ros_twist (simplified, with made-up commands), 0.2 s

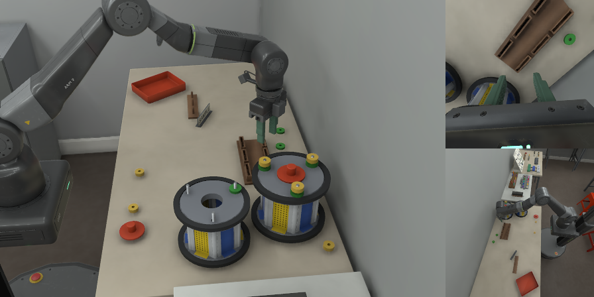R 734 95 148, 0 0 -100, 69 72 0, 46. Base. Camera 545 -994 903, 5 81 -59, 100 -7 -2

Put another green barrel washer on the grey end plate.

twist: {linear: {x: 0.060, y: 0.119, z: -0.063}, angular: {x: -0.01, y: 0.00, z: 0.74}}
gripper: {position: 0.046}
cmd_vel: {linear: {x: 0.000, y: 0.000}, angular: {z: 0.00}}
